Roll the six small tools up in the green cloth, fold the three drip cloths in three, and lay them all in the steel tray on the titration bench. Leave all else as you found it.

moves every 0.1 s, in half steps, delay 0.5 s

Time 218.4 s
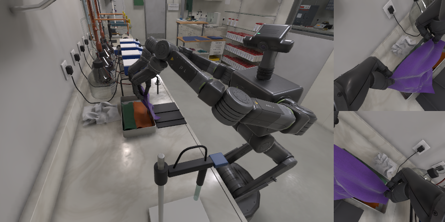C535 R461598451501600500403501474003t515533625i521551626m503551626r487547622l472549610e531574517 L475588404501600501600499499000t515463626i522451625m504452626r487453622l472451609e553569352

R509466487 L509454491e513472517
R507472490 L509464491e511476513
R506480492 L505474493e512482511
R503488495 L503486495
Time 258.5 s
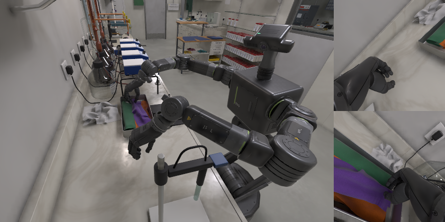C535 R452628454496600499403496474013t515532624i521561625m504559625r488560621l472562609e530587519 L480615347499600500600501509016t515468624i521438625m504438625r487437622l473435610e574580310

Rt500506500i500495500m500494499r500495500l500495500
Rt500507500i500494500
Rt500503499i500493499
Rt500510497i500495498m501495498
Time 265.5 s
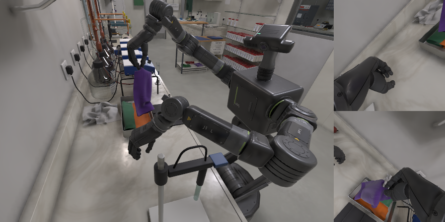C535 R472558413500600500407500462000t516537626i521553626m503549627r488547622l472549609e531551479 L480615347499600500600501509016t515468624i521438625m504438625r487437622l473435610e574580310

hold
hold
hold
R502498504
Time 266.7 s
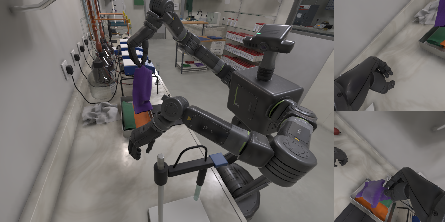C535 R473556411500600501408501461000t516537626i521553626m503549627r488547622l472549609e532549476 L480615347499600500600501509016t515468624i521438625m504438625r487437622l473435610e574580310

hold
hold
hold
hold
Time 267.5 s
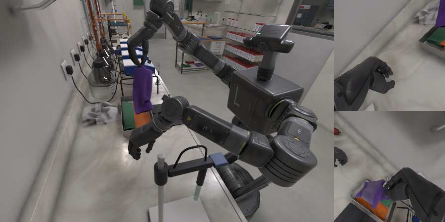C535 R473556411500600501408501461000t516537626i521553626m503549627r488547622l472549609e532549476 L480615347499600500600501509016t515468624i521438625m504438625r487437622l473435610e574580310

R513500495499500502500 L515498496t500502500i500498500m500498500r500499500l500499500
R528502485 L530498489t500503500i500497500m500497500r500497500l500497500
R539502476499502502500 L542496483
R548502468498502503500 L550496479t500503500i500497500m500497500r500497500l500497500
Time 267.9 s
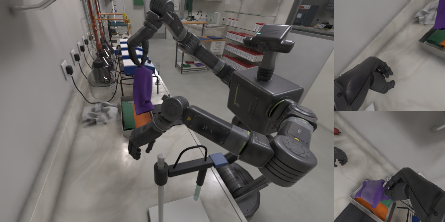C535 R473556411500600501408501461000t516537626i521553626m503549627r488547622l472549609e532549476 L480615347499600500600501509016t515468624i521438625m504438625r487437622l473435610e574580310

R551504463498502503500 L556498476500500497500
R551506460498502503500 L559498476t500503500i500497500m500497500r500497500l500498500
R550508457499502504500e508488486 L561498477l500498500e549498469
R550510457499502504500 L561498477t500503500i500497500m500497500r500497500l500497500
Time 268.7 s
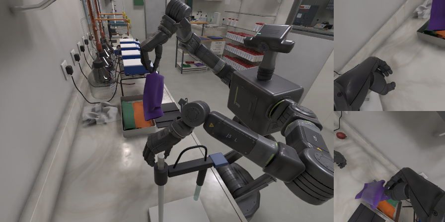C535 R486558401497600499407497463000t516537626i521553626m503549627r488547622l472549609e533548477 L495615340499600500600501509025t515473624i521433625m504433625r487433622l473431610e586582301

R550528444498502506500 L574506472501502498500
R546530447498502503500 L566506476t500503500i500497500m500497500r500498500l500497500
R538532454498502503500 L549504483500502497500r500498500
R531532461 L531502491
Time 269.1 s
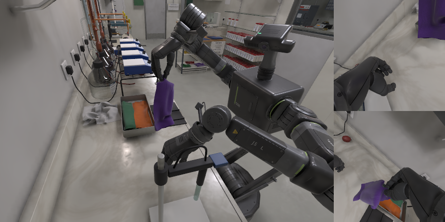C535 R498561389494600498407493465000t516537626i521553626m503549627r488547622l472549609e535546472 L511615333500600500600500509032t515476624i521430625m504429625r487429622l473427610e598582294

R525530469 L515500496
R521530474500502500500
R519530477
R517530480 L502496504
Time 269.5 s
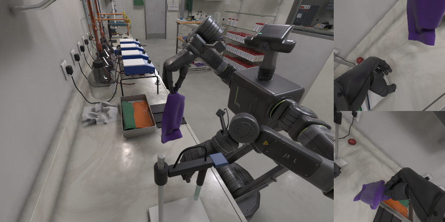C535 R508568376490599497406489467000t516537626i521553626m503549627r488547622l472549609e536546464 L526617327501600500600499508038t514479624i521427625m504426625r487426622l473424610e614586289

R514530483
R513530485
R509530491499502502500
R507530497
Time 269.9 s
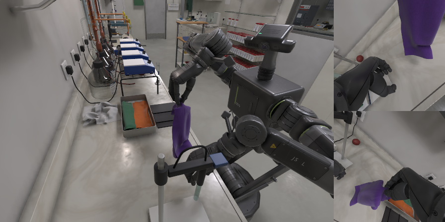C535 R513575369489599497406489468000t516537626i521553626m503549627r488547622l472549609e537547457 L529617326502600500600498507040t514480624i521426625m504426625r487425622l473423610e618587288

R504530505498502499500
R500530514500502497500
R495528524
R492528531501500498500
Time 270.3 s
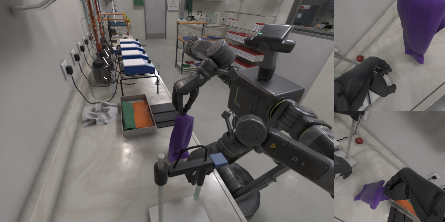C535 R516583364489599497406488468000t516537626i521553626m503549627r488547622l472549609e537549453 L529617326502600500600498507040t514480624i521426625m504426625r487425622l473423610e618587288

R492530539502500497500
R491528543502502494500
R490528542
R490530542501500496500
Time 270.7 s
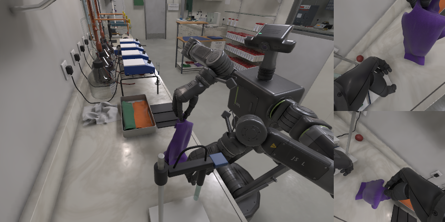C535 R516590366490599497405489470000t516537626i521553626m503549627r488547622l472549609e535552454 L529617326502600500600498507040t514480624i521426625m504426625r487425622l473423610e618587289

R490534542501500496500
R490536542502500497500
R489538546502500497500
R488538548501500496500
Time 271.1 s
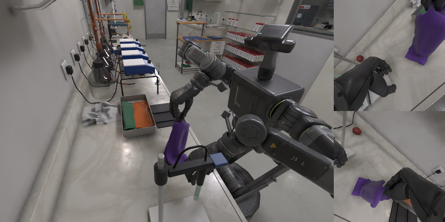C535 R513597374492600498405492471000t516537626i521553626m503549627r488547622l472549609e531554461 L529617326502600500600498507040t514480624i521426625m504426625r487425622l473423610e618587289

R488538548501500496500
R489538543502500497500
R492528536
R494520525500500497500
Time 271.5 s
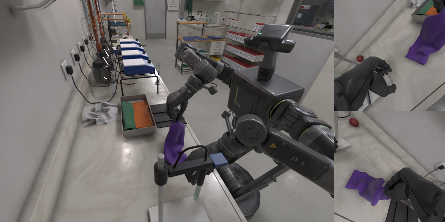C535 R511605383495600499405495470000t516537626i521553626m503549627r488547622l472549609e527558469 L529617326502600500600498507040t514480624i521426625m504426625r487425622l473423610e618587288

R497510515
hold
hold
hold
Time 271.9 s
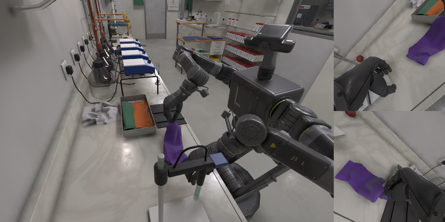C535 R508614392498600500404498470000t516537626i521553626m503549627r488547622l472549609e525563478 L529617326502600500600498507040t514480624i521426625m504426625r487425622l473423610e618587288

hold
hold
L499496504
L498496506
hold
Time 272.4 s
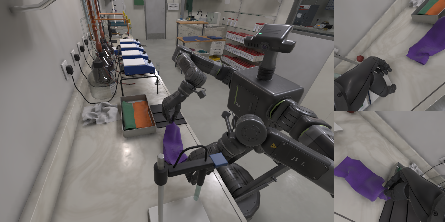C535 R507616394499600499405499470000t516537626i521553626m503549627r488547622l472549609e524565482 L529617326502600500600498507040t514480624i521426625m504426625r487425622l473423610e618587288

hold
hold
L494504508500498500500m500501500r500501500
L487510515500496500500t501500500i500501500l500501500
L478514521500494500500t501496500
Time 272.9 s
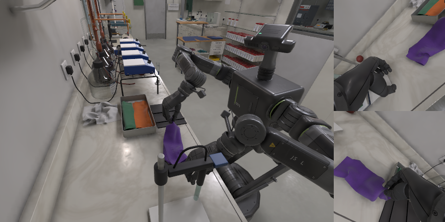C535 R507616394499600499404499470000t516537626i521553626m503549627r488547622l472549609e524565482 L528617326502600500600498507040t514480624i521426625m504426625r487425622l473423610e618587289

L471516526500492500500t500499500m500501500r500501500e465490507
L469518529500490500500t500497500i500501500e457490511
L470518532500490500500t500494499i500503500m500502500l500501500
L471518533500492500500t500499500i500500501m501500500
L472516532500492500500t500502500i500501500m500501500r500501500
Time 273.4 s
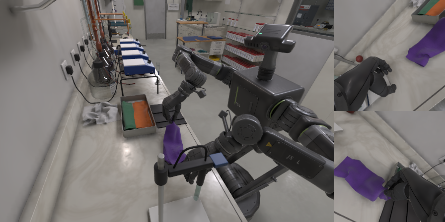C535 R507616394499600499404499470000t516537626i521553626m503549627r488547622l472549609e524565482 L527618328502600500600498509039t515480624i521426625m504426625r487426622l473423610e616587289

L473512535499490502500t500504501
L472510539499490502500l500501500
L473506542500490500500t500501500
L474504540500490500500t500499500r500501500
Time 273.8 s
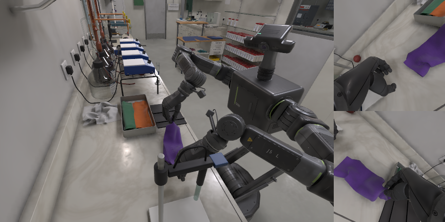C535 R507616394499600499404499470000t516537626i521553626m503549627r488547622l472549609e524565482 L521622333502600501599498515036t515477624i521427625m504427625r487426622l472424610e607585291

L480506535500490500500
L486508527500492500500
L492510519
L498512513499498502500
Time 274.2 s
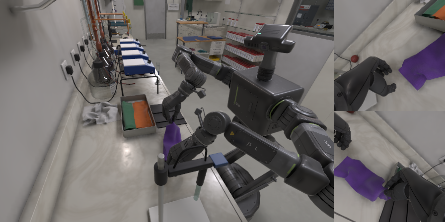C535 R507616394499600499404499470000t516537626i521553626m503549627r488547622l472549609e524565482 L514626340502600501598498522035t515478624i521429625m504428625r487427622l472425610e597585295

L499512509e491500506
L500514507500498500500e496498502
L501510506
L501508506
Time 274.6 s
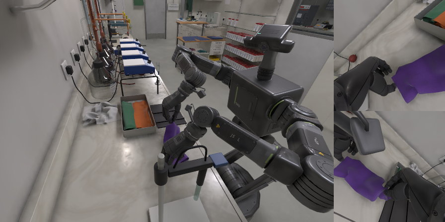C535 R507616395499600499404499470000t516537626i521553626m503549627r488547622l472549609e524565482 L508628348503600501596497529034t515478624i521429625m504428625r487428622l472426610e588585299

hold
hold
hold
Lr500501500l500499500
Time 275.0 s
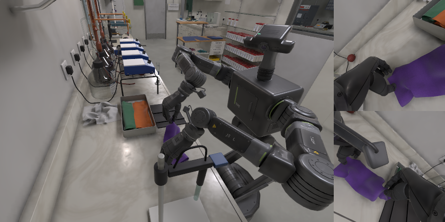C535 R507616394499600499404499470000t516537626i521553626m503549627r488547622l472549609e524566482 L507631350502600501595498531034t515477624i521429625m504428625r487428622l472426610e586585300

L503496502t500495500i500504500m500505500r500505500l500504500
L506496502
L508496503t500495500i500504500m500505500r500505500l500504500
L508496503t500496500i500504500m500505500r500505500l500505500
L507498505t500496500i500504500m500505500r500505500l500505500
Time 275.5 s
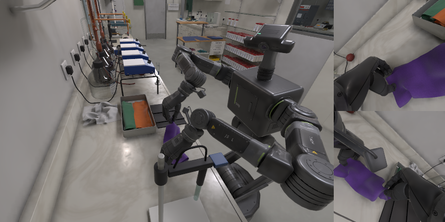C535 R507616394499600499404499470000t516537626i521553626m503549627r488547622l472549609e524566482 L507633350502600501595498531034t515477624i521429625m504428625r487428622l472426610e586586300

L507498505t500496500i500504500m500505500r500505500l500506500
L507498505t500496500i500504500m500505500r500505500l500506500
L508498503t500496500i500504500m500505500r500505500l500506500
L508498503t500496500i500504500m500505500r500505500l500506500
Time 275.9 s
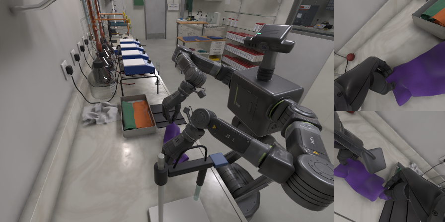C535 R507616394499600499404499470000t516537626i521553626m503549627r488547622l472549609e524566482 L508633350502600501595498531025t515473624i521432625m504433625r487433622l472430610e586586300

L507498505t500496500i500504500m500505500r500506500l501506500
L507496505t500495500i500504500m500505500r500506500l501506500
L507496505t500495500i500505500m500505500r500506500l500506499
Lt500495500i500505500m500505500r500506500l500506499
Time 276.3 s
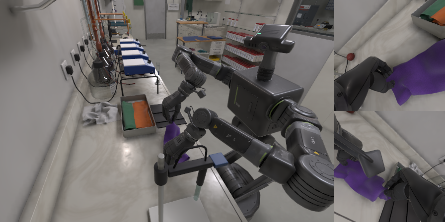C535 R507616394499600499404499470000t516537626i521553626m503549627r488547622l472549609e524566482 L509633351502600501595498531014t515467624i521438625m504440625r487440622l472437610e586586300

L503498502t500495500i500505500m500505500l500505500
Lt500493500i500506500m500506500
L502498501t500492499i500507499m500505499
R502498501500498500500 L503496500500502500500t500497499i500508498
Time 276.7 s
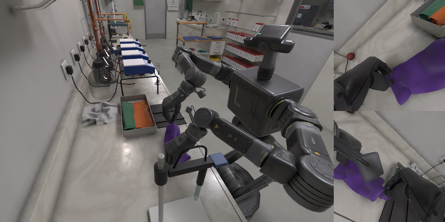C535 R507616394499600499404499470000t516537626i521553626m503549627r488547622l472549609e524566482 L511633351502600501595498531003t515462625i521443625m504446625r487447622l473445610e587586299

R502498501500494500500 L502492497500506500500t500490497m501504498
R502496504500492500500 L503486495500510500500t500484495i499510496m501505497
R502496504500490500500 L504482491500514500500t500481494i498510496m501505497
R500498503500488500500 L505480489500518500500
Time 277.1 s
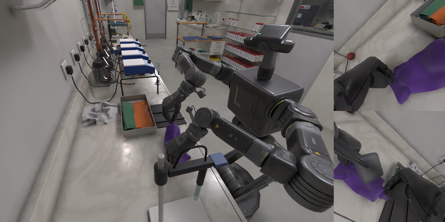C535 R507616394499600499404499470000t516537626i521553626m503549627r488547622l472549609e524566482 L511632351502600501595498531000t516461626i521446627m504450627r487452622l472451610e587586299

R502500501500486500500 L505478486500518500500
R502498501500488500500 L505478486500516500500
R500498503500490500500 L504478488500514500500
R500498503500494500500 L503482492500510500500
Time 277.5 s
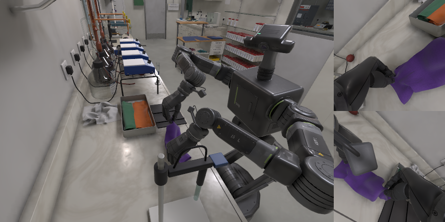C535 R507616395499600499406499466000t516537626i521553626m503549627r488547622l472549609e524566483 L511631350502600501597497526000t516460626i522447626m504451626r487452622l472451610e589586298

R502498504500496500500 L504488498500506500500
L503492500
hold
hold
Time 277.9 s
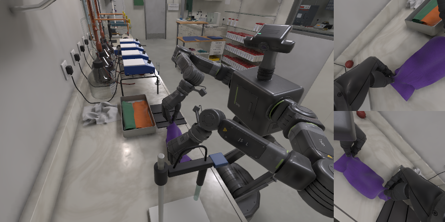C535 R507616394499600500410499457000t516537626i521553626m503549627r488547622l472549609e524567485 L512627347503600501599497513000t516460626i521446627m504451626r487452622l472451610e593585296

hold
R502498501
R501500496 L501494496
R499502487 L499488487499500502500
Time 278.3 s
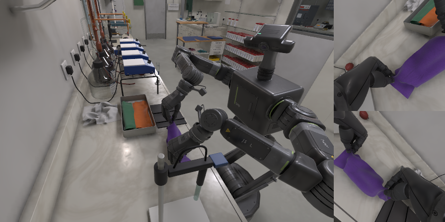C535 R507616395499600500411499455000t516537626i521553626m504549627r488547622l472549609e524567486 L512625345503600501600497509000t516460626i521446627m504451626r487452622l472451610e595585295

R498506482 L498484482
R498508482 L498482479499498502500
R498510479 L496478475
R496510478 L496476475500498503500
R499510477 L496476475
R499510477e499502474 L496478475500498500500
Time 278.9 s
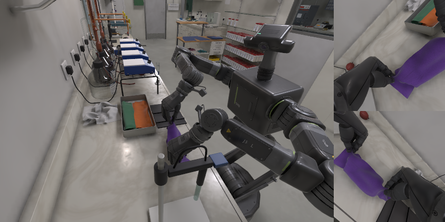C535 R507616393499600500411499455000t516537626i521553626m504549627r488547622l472549609e523568484 L512624344502600500600498509000t516460626i521446627m504451626r487452622l472451610e596585295

R499510477499498502500e500500476 L496478478499498502500
R500508480 L496478482499498502500
R502506484 L495478487
R501506488 L495480489500498500500e498486503
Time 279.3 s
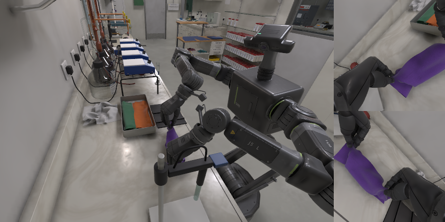C535 R506618388499600500411499455000t516537626i521553626m504549627r488547622l472549609e523569479 L511620339502600500599498510000t516460626i521446627m504451626r487452622l472451610e598584294

R504508491t500513496i499494498m501497498r500502500l500502500 L496482492
R507506493t499508497i500497498m501500498r500504500l500504500 L496484495
R506506495t499499499i500507500m500509499r500507499l499510500 L497486498499498502500
R506506495t499504499i500500499m500503499r500505500l500505500 L497486500
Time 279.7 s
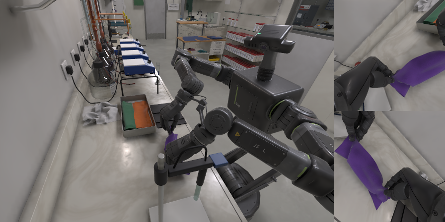C535 R506621382499600500411499454000t516537626i521553626m504549627r488547622l472549609e523569474 L510616333500600500599500512000t516460626i521446627m504451626r487452622l472451610e599584294

R508504496t499498499i500504499m500507499r500508500l501506500 L497486500
R507504497t499499499i500501499m500502499r500505501l501503500 L497486500
R506502499t499492499i500508499m500507500r500509500l500507500 L496486499500498500500
R504500501t500497500i500502500m500502500r500503500l500503500 L496486499
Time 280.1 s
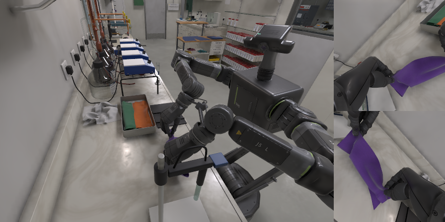C535 R506623379499600500411498454000t516537626i521553626m504550626r488549622l472551609e522570471 L509612330501600501599499513000t516460626i521446627m504451626r487452622l472451610e599581294

R502496501t500493500i500506500m500506500r500506500l500507500 L494484501
R499494504t500497500i500503500m500503500r500503500l500504500 L493484500
R497488505t500494500i500506500m500506500r500506500l500507500 L493482500500498500500
R494484505t500497500i500503500m500503500r500503500l500503500 L490478500
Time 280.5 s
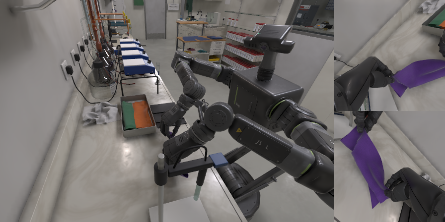C535 R508625378499600500411499454005t515537624i521557625m504558625r488557621l473558609e522571469 L508610330500600500599500513000t516460626i521446627m504451626r487452622l472451610e598581295

R491482506t500495500i500505500m500505500r500505500l500505500 L488476499499498502500
R490480507i500502500m500503500r500502500l500503500 L488476499
R490478507t500495500i500504500m500505500r500504500l500505500 L488478499499498502500
R489476509m500503500l500503500 L488478499500498503500
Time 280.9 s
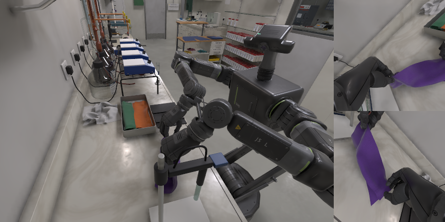C535 R508625378499600500411499454017t515531624i521563625m504563625r488564621l472566609e522571469 L506607329500600500599500514000t516460626i521446627m504451626r487452622l472451610e597579295

R489476509t500495500i500504500m500504500r500505500l500504500 L488480499
R490476507 L490480500499498502500
R490478507t500496500i500504500m500504500r500504500l500504500 L490482500498498503500
R490480507 L492482501
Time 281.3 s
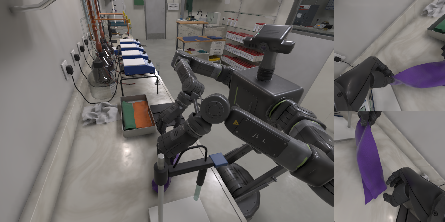C535 R506622379499600500411498454026t515527624i521568625m504568625r488568621l472570609e523570470 L504603328500600500599500516000t516460626i521446627m504451626r487452622l472451610e595578297

R493484507t501496500i500504500m500504500r500503500l500504500 L494484501
R495486507 L494488501
Rr500502500
R500496503
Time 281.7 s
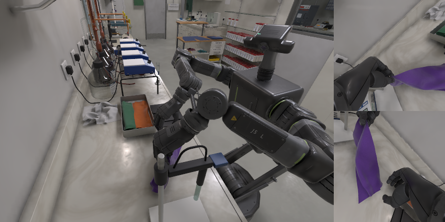C535 R503617380499600500411499454036t514521624i521572625m504573625r487573622l472575609e523568472 L500599328498600500599501517000t516460626i521446627m504451626r487452622l472451610e592576298

hold
hold
hold
R493500493500494500500
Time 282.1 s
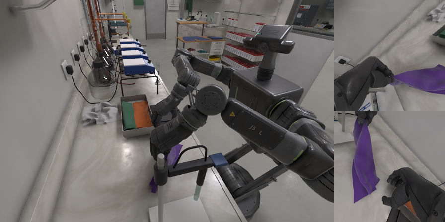C535 R501614381499600500411499454045t515517624i521576625m504577625r487577622l472580609e523567473 L498596327497600500598503518000t516460626i521446627m504451626r487452622l472451610e591575299

R482502480500488500500i500501500r500499500l500499500
R477504471501484498500t500505500i500498500m500499500
R474508467500482497500t500501500i500499500
R474510464498480499500t500503500
R474512464500478500500t500499500m500499500l500499500 L502496504
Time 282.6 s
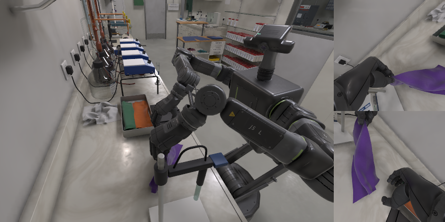C535 R500613381498600500411498454046t515516624i521577625m504577625r487578621l472580609e523567473 L498596327497600500598503518000t516460626i521446627m504451626r487452622l472451610e591575299

R477514464500478500500
R479516468500480500500m500501500r500499500
R484516474499482502500t500504500i500498500m500499500
R495518479499486502500t500501500i500499500r500499500l500499500
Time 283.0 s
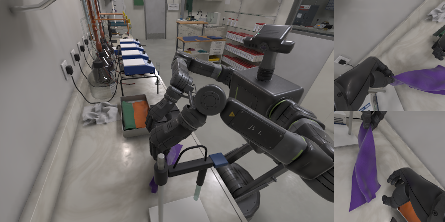C535 R495615374500600500418500443043t515519624i521576625m504577625r487577622l472579609e523570468 L498596327497600500598503518000t516460626i521446627m504451626r487452622l472451610e591575299

R500522486500488500500t500503500m500499500r500499500
R504528491498490499500t500499500i500499500m500499500r500499500l500499500
R505532493497494500500t500502500
R504532498499496502500t500507499i500497500m500498500
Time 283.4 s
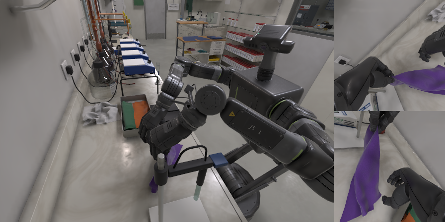C535 R490618366501600501427501432043t515518624i521576625m504576625r487577622l472578609e522575461 L498596327497600500598503518000t516460626i521446627m504451626r487452622l472451610e591575299

R504528498t500499500i500500501m500499500
R504522501
R504518501i500501500
R503516502
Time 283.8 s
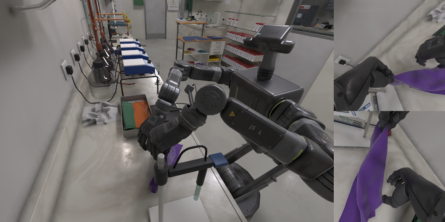C535 R490625362501600500435501424040t515520624i521574625m504575625r488575622l472577609e522579458 L498596327497600500598503517000t516460626i521446627m504451626r487452622l472451610e591575299

R502512501
R500508503
hold
hold
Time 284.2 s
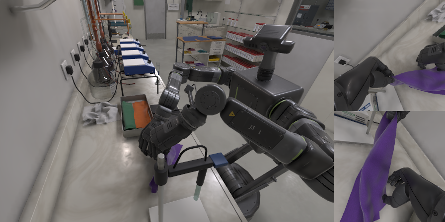C535 R490631361500600500436500424038t515521624i521574626m504574625r488575622l472577609e522583458 L498596327497600500598503517000t516460626i521446627m504451626r487452622l472451610e591575299

hold
hold
Rt499499501
Rt499503500i500496500m500496500r500496500l500496500
